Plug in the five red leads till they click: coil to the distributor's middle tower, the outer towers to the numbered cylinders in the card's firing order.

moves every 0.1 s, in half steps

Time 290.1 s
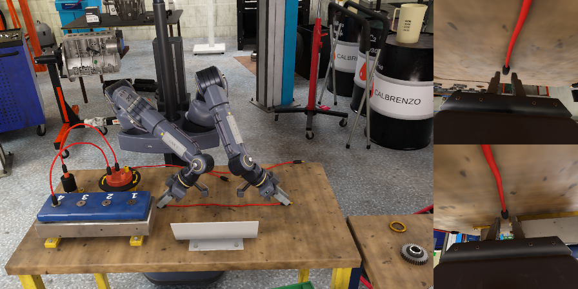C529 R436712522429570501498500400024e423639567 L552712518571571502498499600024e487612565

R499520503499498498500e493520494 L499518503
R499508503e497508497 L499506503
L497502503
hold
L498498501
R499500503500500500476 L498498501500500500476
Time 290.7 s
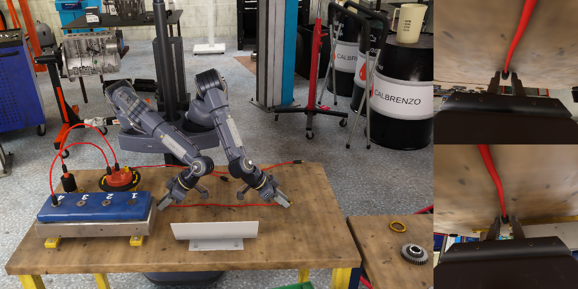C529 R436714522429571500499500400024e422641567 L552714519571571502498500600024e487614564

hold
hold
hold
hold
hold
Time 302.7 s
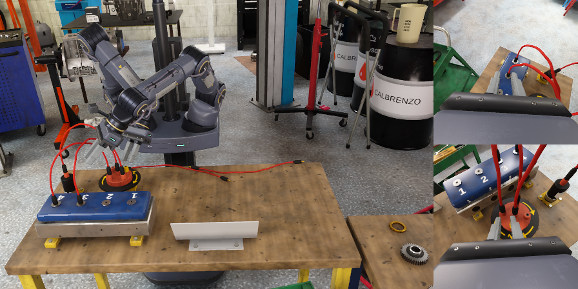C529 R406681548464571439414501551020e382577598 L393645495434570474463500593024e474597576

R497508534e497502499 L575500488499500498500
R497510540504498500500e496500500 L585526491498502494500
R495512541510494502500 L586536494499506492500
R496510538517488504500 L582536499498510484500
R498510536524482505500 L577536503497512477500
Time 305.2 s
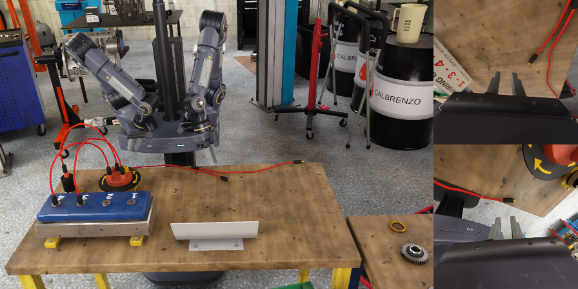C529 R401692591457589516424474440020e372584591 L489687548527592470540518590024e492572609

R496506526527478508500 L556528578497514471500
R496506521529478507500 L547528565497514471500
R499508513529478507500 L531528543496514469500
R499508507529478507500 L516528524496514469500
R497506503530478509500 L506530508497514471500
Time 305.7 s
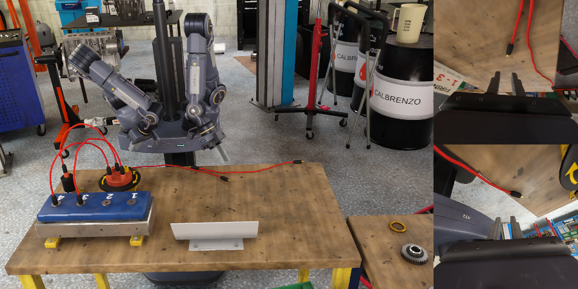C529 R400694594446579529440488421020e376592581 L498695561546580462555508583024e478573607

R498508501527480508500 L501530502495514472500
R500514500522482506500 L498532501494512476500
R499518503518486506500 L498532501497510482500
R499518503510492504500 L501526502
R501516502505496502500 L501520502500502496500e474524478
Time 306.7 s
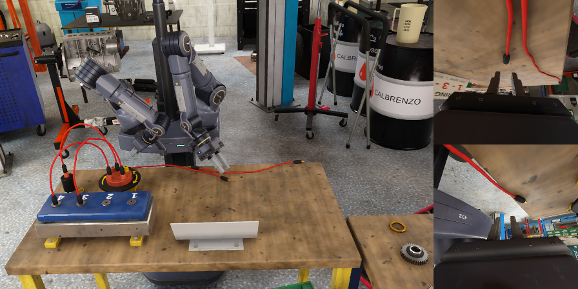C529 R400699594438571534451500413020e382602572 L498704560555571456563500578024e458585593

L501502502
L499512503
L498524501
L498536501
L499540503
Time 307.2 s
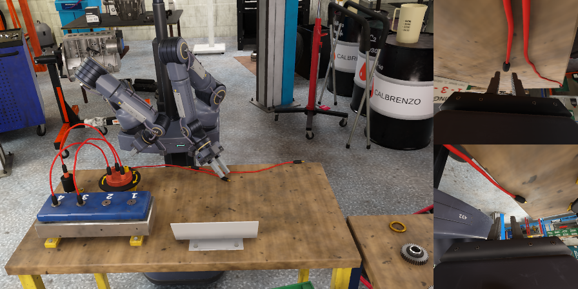C529 R400699594438571534451500413020e382602572 L498710560555571456563500578024e455590588

L499532503
L501518502
hold
hold
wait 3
L500498500
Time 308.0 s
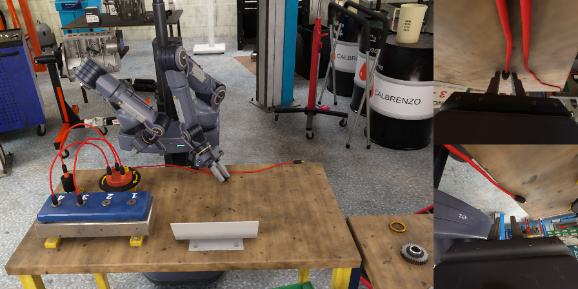C529 R400699594438571534451500413020e382602572 L498714560555571456563500578024e454595584

hold
hold
hold
L501498502500500500476
hold
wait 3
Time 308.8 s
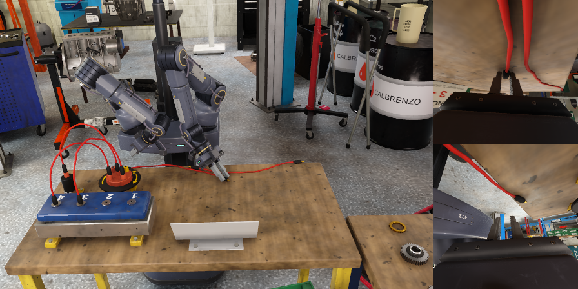C529 R400699594438571534451500413020e382602572 L498714560555571456563500578017e454595584

hold
hold
hold
R506500498500500500540 L506494493498498501500
R513500495500500500540 L516486480498496501500
R525498487500500500540 L530478462500492500500
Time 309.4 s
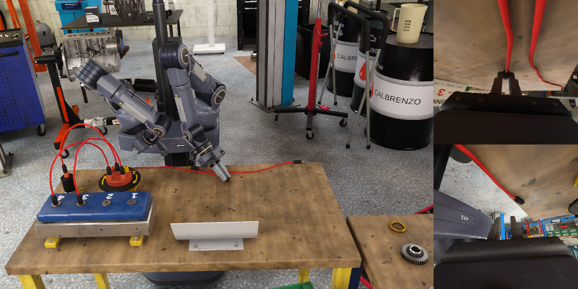C529 R402699593438571534451500413020e383602572 L499712558556571456561501579013e456594584

R534498484500500500540 L541474448500490500500e522482506
R541500479500500500535 L548480439500488500500e521492498
R542500476 L552488433500486500500
R544498475 L554494428500486500500
R545498477e527518491 L553496430498490501500
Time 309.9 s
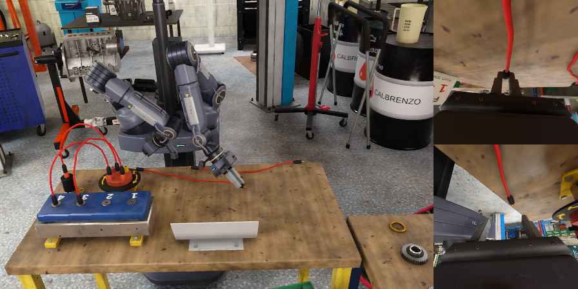C529 R414699586438571535451500413069e390606570 L514708539561571464551500586013e463593582

R543500478e527520491 L552498433497494499500
R541498479e527518493 L549498436499496498500
R531498485 L535498453500498500500
R518500492 L520498470
R507500497 L510496487
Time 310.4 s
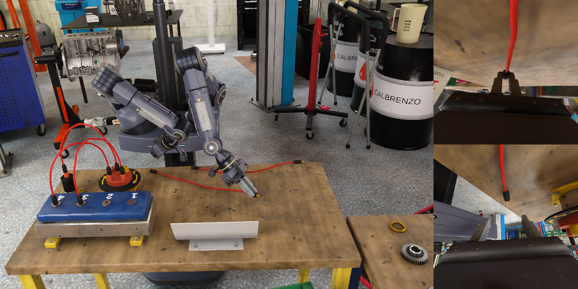C529 R422699582438571535451500413069e396610569 L523708526562571465548500587013e470597576

hold
L499498503
hold
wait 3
R496498502 L497498503
hold
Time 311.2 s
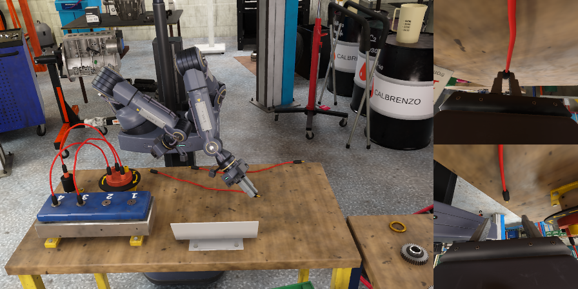C529 R422699582438571535451500413069e396610569 L523708526562571465549501587013e470597576

hold
hold
R498512501499498498460
R498526501499496498460
R497542499498492501460
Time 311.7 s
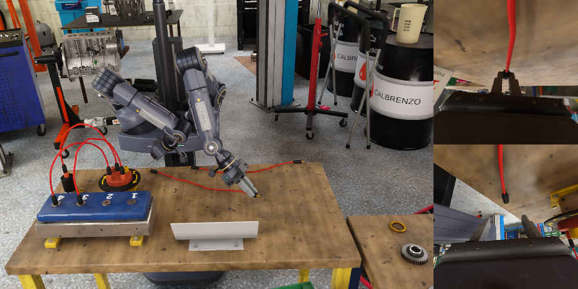C529 R422701581438571534453500412067e397611568 L523708526562571465549501587013e470597576

R497554497498490501460
R497552499500494500471
R497542499500498500500
R498528501
R501516502
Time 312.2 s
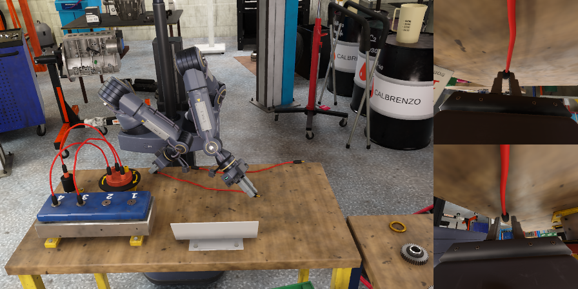C529 R421713581436571530457500410023e402618565 L523708526562571465549501587013e470597576

hold
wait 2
R498498501500500500477
hold
hold
R499500503
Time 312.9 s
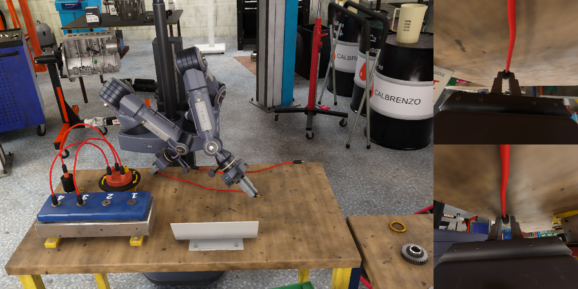C529 R421714581436571530457500410014e402619565 L523708526562571465549501587013e470597576

hold
hold
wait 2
R501492502499500498500 L496490502
R501482502e487490501 L492480501501498502500
R497464497497500493500e472474505 L478470498500496506500
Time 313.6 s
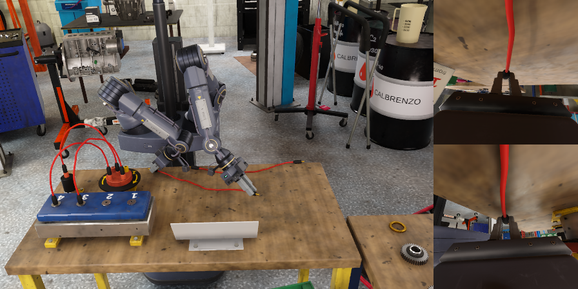C529 R421712581437572530457500410013e401618565 L522706526561572466548501588013e471595578

R491452493493500488500e458454513 L459466495501494513500
R481442491490500482500e438438522 L437464489500492522500
R473438487487502475500 L421466483502488530500
R470438484484502472500 L411470479501486534500
R467438483483502470500 L406472476502484536500
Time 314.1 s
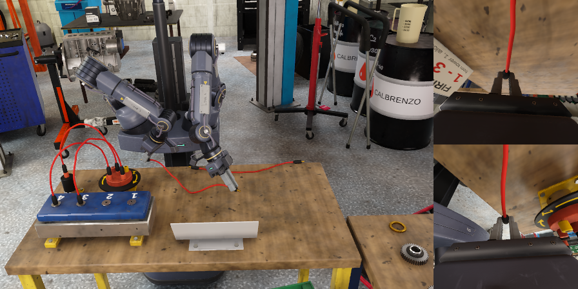C529 R415696577454586521456498410013e383601573 L503697521545585472537510592013e482586585

R467436483485502469500 L406472478502484536500
R468438485485502469500 L408472477502486536500
R470438484483500470500 L406472476502486536500
R469438483483500470500 L406472476502484536500
R469438483486502471500 L406472478502484536500
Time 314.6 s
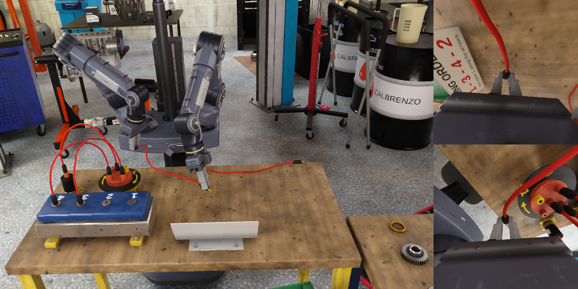C529 R407679572481598508455498411013e359584595 L478690515519596479519517597013e489586585

R468436485485502469500 L406472476502486536500
R470438484483502470500 L408474477502486536500
R470438484483502470500 L406472478502486536500
R470438484485502469500 L406472478502486536500
R470440484485502469500 L408472477501484534500
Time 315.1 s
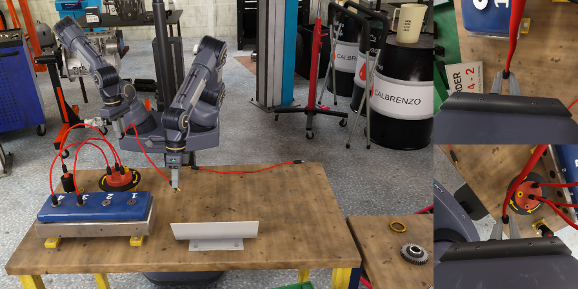C529 R398663567509599493452499412013e349574626 L452683508489598482500518598013e490589582

R471440482483502470500 L406472476500484537500
R472444484483500470500 L406472476500486537500
R472452484485500469500 L408472477502486536500
R472458484485500469500 L406474478502484536500
R472466484483500470500 L408476477501484534500
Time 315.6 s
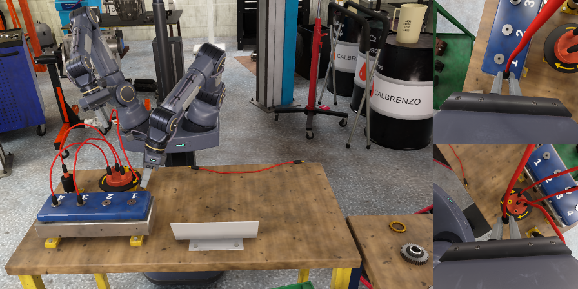C529 R390650562536591479451499413013e359569647 L427676502460590480480512597013e489595576

R472474484483502470500 L408478476502484536500
R472490484484502472500 L411480479501486534500
R474508485485500474500 L418482480500488532500
R480536489486500476500 L426482483501488528500
R485562491490502480500 L443486487500490522500
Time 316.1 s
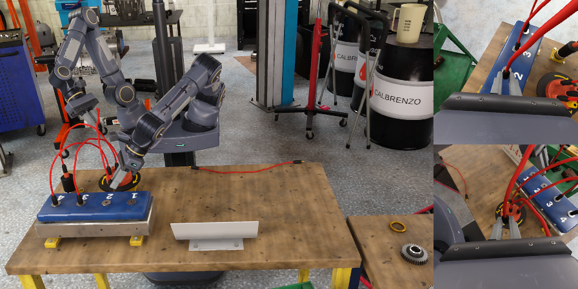C529 R384651558555577467449500414013e359569646 L406672496441577476467504594013e485602571

R492578492492502486500 L458492492501494517500
R502580490494500492500 L474498494501496513500
R516568487 L488506496
R526556485499500498500 L494510500499498503500
R532544484e458528457 L497514503
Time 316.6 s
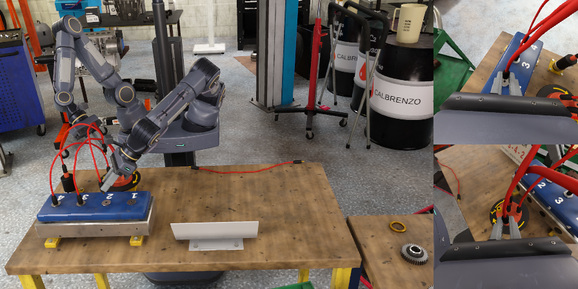C529 R385670554561570464449501414013e347575632 L399672494435571474463500593013e483606568

R531534487 L501514502
R524522490 L503510503
R517512493 L503504503
hold
R503502501 L501500502
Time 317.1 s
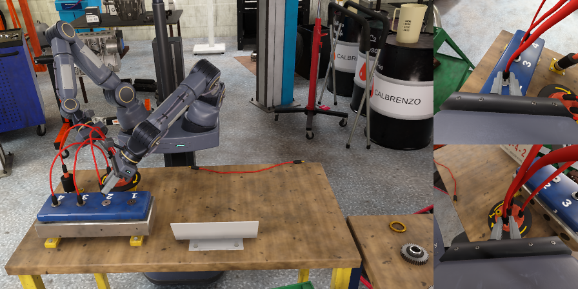C529 R390676551561570464449501414013e341579626 L399675495435571474463500593013e483607568

hold
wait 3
R503496503 L503498503
L505498502
hold
hold
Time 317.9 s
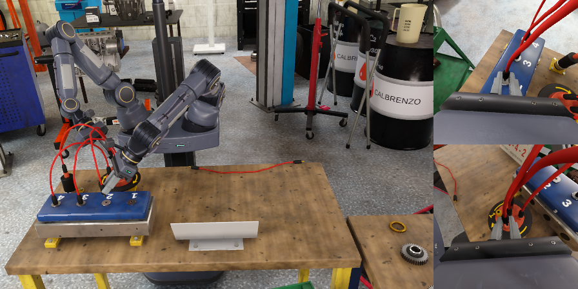C529 R391676551561570464449500414013e341579626 L399675494435571474463500593013e484607568

hold
R503508501 L501504502501500502500
R504516498498500501500 L502512504
R502520499 L501518502
R501520502 L501518502
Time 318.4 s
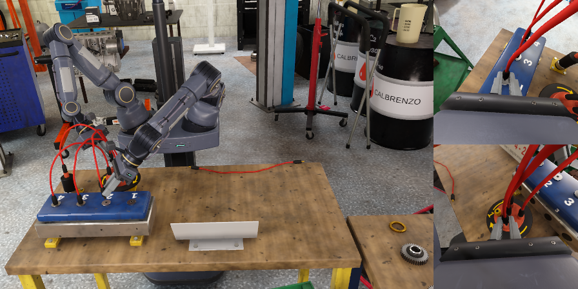C529 R391680551561570463449500414013e339581624 L399678494434571474463499593013e484608567

R502516504 L503516503
R503514503 L503514503
R503512501 L503512501
R501512502 L501512502
R501514502501500502500 L501512502
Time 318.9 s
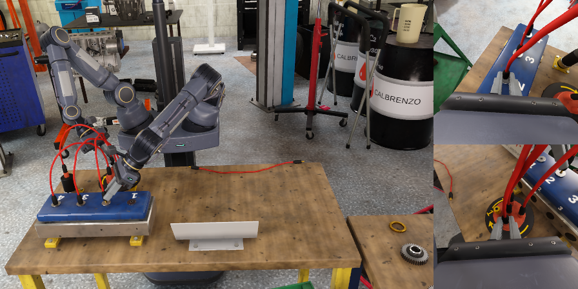C529 R391683551561570463449500414013e337583621 L399681495434570474463500593013e484610566

R501518502 L502516504501500497500
R501520502 L503518501
L503514501
R501520502504500505500
hold
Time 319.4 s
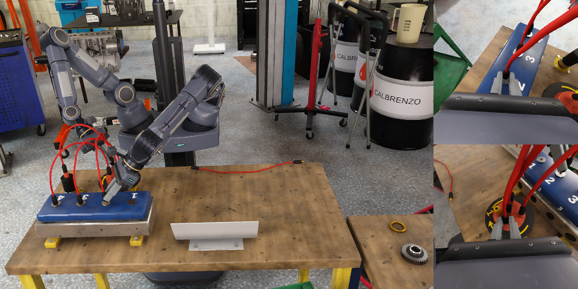C529 R391683551562569463449499414013e336584621 L399682495434570474463500593013e484611565

hold
R501524502505502507500 L503516503
R501524502 L503522503
R501518502502500506500 L503526503502500495500
R501522502504500505500 L503530503
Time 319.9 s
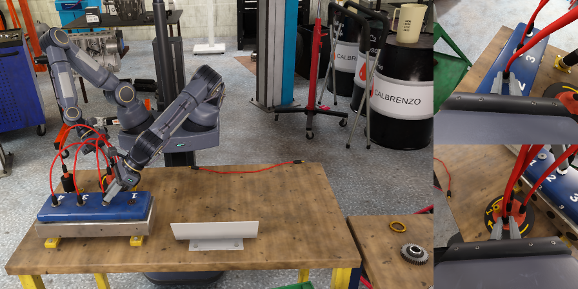C529 R391685551560571463449499414013e336584620 L399683495434570473463500593013e484612565

R499526503 L505534502503500492500
R499528503505500507500 L505538502505500491500
R499530503 L505542502
R499532503 L505546502
R499532503 L505550502
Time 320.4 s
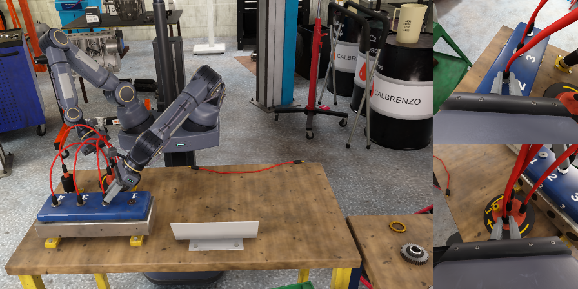C529 R391686551560571463449498414013e335585619 L399683495434570473463501593013e484612565

R499530503 L505554502
R499530503 L505552502
hold
hold
R501520502506500504500 L503532503505502491500
R501512502504500500500 L503516501505502496500
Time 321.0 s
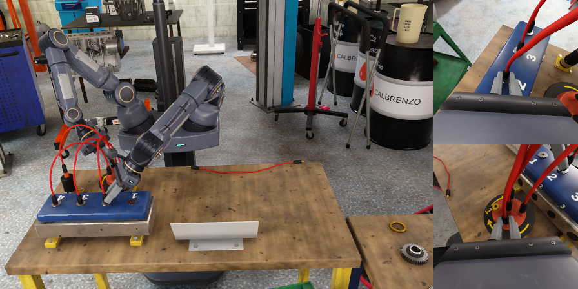C529 R391686551561571463449499414013e335585619 L399684495434570473463500593013e484613565

R501504502 L503506501503500497500
R503500501502500499500 L503500501501500497500
L503498501
R503498501
L501498502500500500500
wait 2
